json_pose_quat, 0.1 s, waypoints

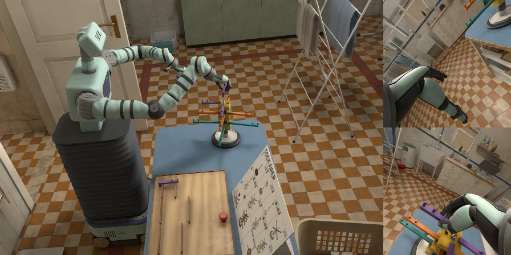R 710 -97 284, 9 27 -96, 96 -26 1, 7, tips 12 29 104, 20 49 105, 6 49 105. L 506 243 149, 0 0 -100, -100 0 0, 81, tips 13 10 103, 18 -89 104, 3 -90 105. Base. Camera 599 -1636 1256, -4 79 -61, 99 -3 -10
{"right": {"position": [0.710, -0.097, 0.284], "rotation": [0.081, -0.786, -0.602, -0.117], "gripper": 0.007, "thumb": [0.012, 0.029, 0.104], "index": [0.020, 0.049, 0.105], "middle": [0.006, 0.049, 0.105]}, "left": {"position": [0.506, 0.243, 0.149], "rotation": [0.002, 0.707, -0.707, 0.000], "gripper": 0.081, "thumb": [0.013, 0.010, 0.103], "index": [0.018, -0.089, 0.104], "middle": [0.003, -0.090, 0.105]}, "base": [0.000, 0.000, 0.000]}

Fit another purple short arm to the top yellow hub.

{"right": {"position": [0.714, -0.095, 0.270], "rotation": [0.081, -0.781, -0.607, -0.123], "gripper": 0.000, "thumb": [0.013, 0.039, 0.101], "index": [0.019, 0.044, 0.103], "middle": [0.005, 0.044, 0.103]}, "left": {"position": [0.506, 0.242, 0.150]}}
